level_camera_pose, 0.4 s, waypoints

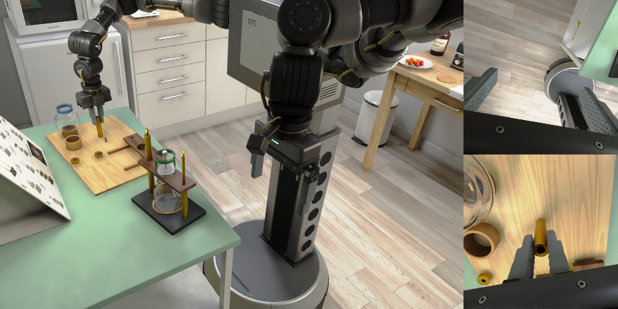R -460 740 1258, 0 100 0, 71 0 70, 17. L 104 440 537, 0 100 0, -61 0 80, 110. Base. Camera 820, 3 57 82, 100 -5 0
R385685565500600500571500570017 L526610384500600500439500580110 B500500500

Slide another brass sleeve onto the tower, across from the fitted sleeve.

R385677564500600500571500570000
